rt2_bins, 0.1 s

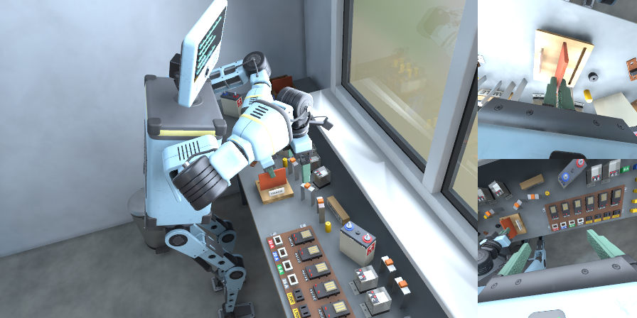R 329 -374 388, 0 0 -100, 0 -100 0, 110. L 309 -82 97, 20 0 -98, 0 100 0, 5. Base. Camera 97 -1125 1113, 7 76 -65, 96 -22 -15

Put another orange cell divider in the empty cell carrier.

0 128 128 128 128 128 128 0 128 128 131 128 128 128 255 128 128 128
